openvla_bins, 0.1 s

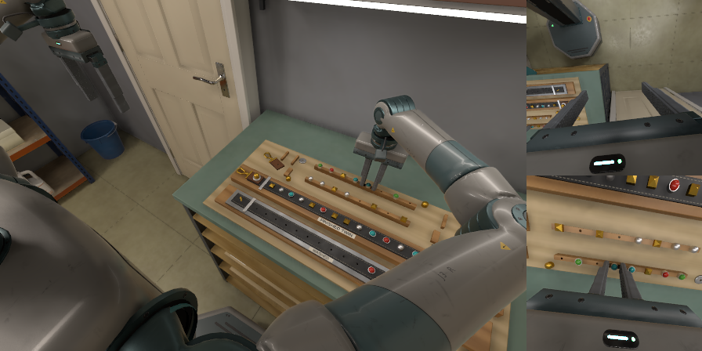R 327 25 786, 8 66 74, -82 -38 43, 25. L -413 -197 669, 8 67 74, -85 -33 40, 128. Base. Camera 666, -8 -66 -74

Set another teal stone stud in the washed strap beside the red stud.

128 128 128 128 128 128 0 128 128 128 128 128 128 255 128 128 128
